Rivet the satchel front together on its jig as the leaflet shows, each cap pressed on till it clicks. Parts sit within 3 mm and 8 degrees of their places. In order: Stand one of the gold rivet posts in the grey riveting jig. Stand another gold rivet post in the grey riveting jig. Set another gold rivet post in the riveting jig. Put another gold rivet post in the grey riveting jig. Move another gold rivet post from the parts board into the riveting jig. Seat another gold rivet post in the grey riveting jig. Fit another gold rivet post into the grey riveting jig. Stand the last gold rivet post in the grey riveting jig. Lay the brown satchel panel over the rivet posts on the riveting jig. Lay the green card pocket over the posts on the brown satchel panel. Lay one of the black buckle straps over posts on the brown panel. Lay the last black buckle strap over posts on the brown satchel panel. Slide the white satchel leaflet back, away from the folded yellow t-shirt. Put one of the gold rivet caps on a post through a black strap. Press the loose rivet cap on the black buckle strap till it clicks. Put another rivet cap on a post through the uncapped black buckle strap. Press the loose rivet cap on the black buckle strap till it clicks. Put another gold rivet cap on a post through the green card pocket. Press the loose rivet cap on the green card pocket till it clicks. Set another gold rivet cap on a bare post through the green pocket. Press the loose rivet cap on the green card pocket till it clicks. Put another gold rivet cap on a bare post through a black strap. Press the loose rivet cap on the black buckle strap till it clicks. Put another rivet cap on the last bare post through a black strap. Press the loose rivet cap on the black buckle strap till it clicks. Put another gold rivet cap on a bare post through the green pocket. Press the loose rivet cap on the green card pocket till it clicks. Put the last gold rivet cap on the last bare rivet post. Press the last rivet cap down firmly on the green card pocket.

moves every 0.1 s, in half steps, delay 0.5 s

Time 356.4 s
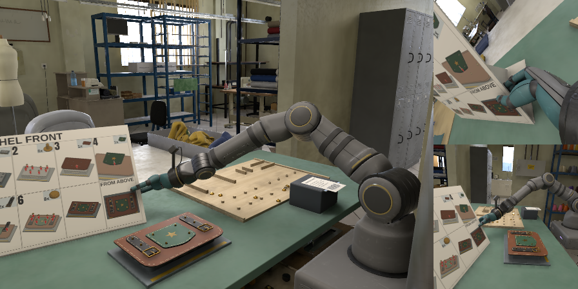C513 R441591476416512447459550576002t513530604i518546605m503544606e560539462

Ri499491496
hold
hold
R505498512500498500500
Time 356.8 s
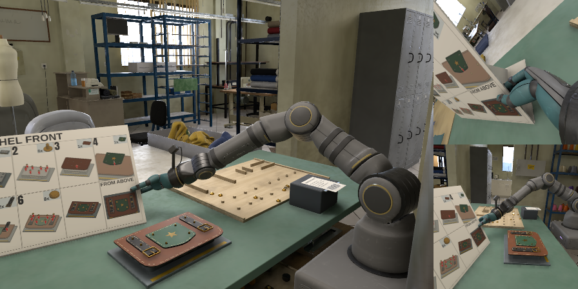C513 R441591476416512447459550576000t513532604i518543605m503543605e560539462

R512498523
R519498537500496502500
R523498542500494502500
R523500546500494500500
R523500546500494500500
R524498548500494500500m500492496
R526498548500494500500
